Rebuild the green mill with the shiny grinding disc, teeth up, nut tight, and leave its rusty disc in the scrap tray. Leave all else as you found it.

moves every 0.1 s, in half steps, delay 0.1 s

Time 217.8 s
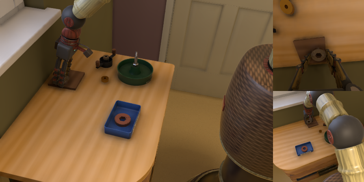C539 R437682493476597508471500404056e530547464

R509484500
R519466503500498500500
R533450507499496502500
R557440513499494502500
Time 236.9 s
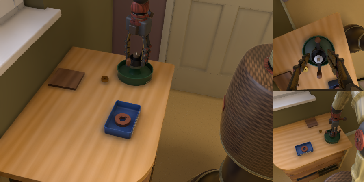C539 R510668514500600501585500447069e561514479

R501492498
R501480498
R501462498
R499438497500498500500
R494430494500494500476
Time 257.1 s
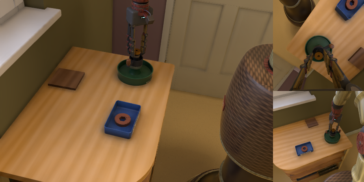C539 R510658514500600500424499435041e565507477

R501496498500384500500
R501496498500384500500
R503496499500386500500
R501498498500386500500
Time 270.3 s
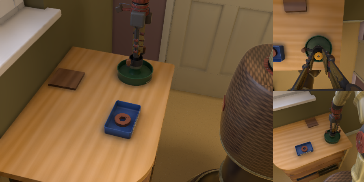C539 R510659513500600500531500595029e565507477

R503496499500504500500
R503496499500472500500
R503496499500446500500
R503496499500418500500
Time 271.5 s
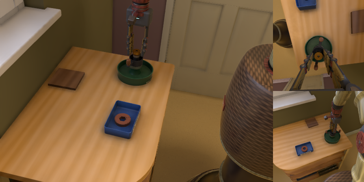C539 R510659514500600500401500512041e564507477

R501496498500386500500
R501496498500384500500
R501498498500384500500
R503498499500386500500
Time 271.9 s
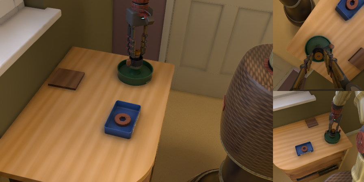C539 R510659513500600500424500435041e564507477

R503496499500386500500
R503496499500386500500
R501496498500386500500
R501498498500384500500
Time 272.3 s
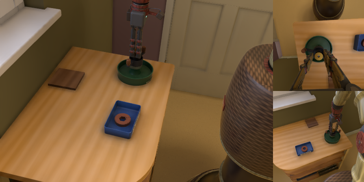C539 R511659514500600500496500400041e564507477

R501496498500384500500
R501496498499386502500
R501496498499386502500
R503498499500386500500
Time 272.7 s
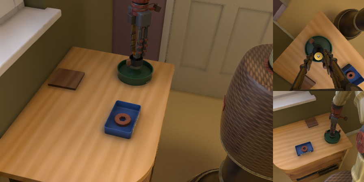C539 R510659513500600500572500430041e564507478

R503498499500384500500
R501496498500384500500
R501496498500386500500
R501496498500386500500
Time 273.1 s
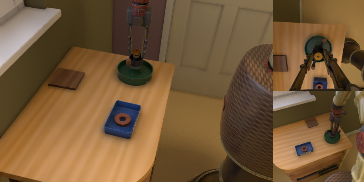C539 R510659514500600500600500506041e564507477

R501496498499390502482
R501496498499408502500
R503496499500434500500
R503498499500464500500
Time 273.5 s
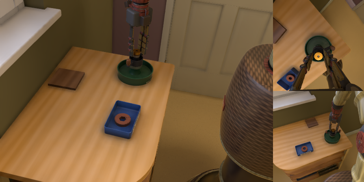C539 R510659514500600500575500566041e564507477

hold
R501496498
hold
hold
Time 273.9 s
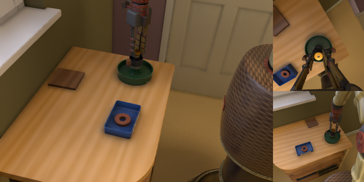C539 R510659513500600500571500570030e564507478

hold
R503500499500512500500
R503504499500524500500
R503504499500542500500
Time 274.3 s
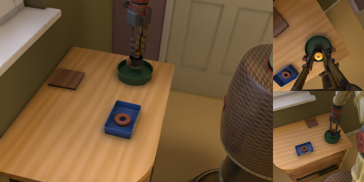C539 R510659513500600500577500564029e564508478

R503504499500558500500
R503504499501582498500
R503504499501602498500
R503504499501612498500
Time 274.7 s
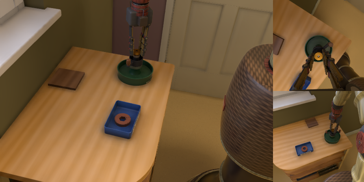C539 R510659513500600499599500514029e564508478

R503504499501614498500
R503504499501616498500
R503504499501616498500
R503504499501614498500
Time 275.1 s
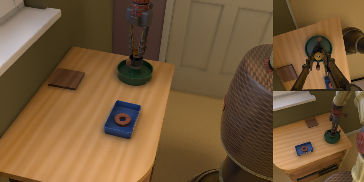C539 R510659513499600500578501437029e564508478

R503504499501614498500
R503504499499616497500
R503504499499616497500
R503504499499614497500
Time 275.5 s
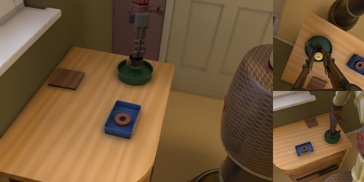C539 R510659514499600500507500400029e564508478

R503504499499614497500
R503504499498614499500
R503504499498610499500
R503504499498586499500
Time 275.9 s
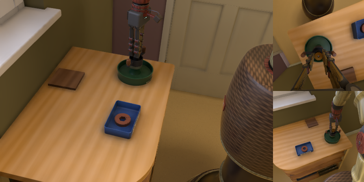C539 R510659513499600500433500426029e564508478

R503504499498558499500
R503504499498542499500
R503504499498538499500
R503504499498538499500
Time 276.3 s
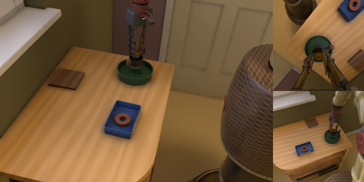C539 R510659513500600500411500454029e564508477

R503504499498544499500
R503504499498570499500
R503504499500596500500
R503504499500612500500
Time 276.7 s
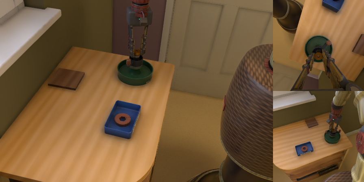C539 R510659513500600500400500490029e564508478

R503504499500614500500
R503504499500614500500
R503504499500616500500
R503506499500616500500
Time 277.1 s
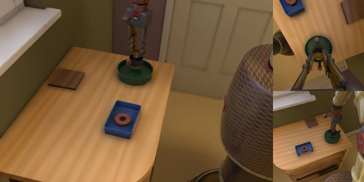C539 R510659513500600500432500573029e564508478

R503506499500614500500
R503506499500614500500
R503506499500612500500
R503504499500592500500
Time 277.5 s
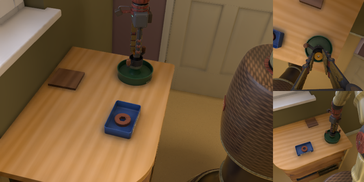C539 R510659513500600500506500600029e564508478

R503504499500566500511
R503502499500534500500
R503500499500506500500
R503498499500474500500
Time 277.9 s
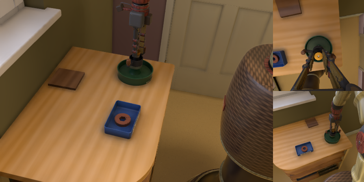C539 R510660513500600500534500594029e564508478

R503498499500448500500
R503498499500418500500
R503496499500396500500
R503496499500388500500
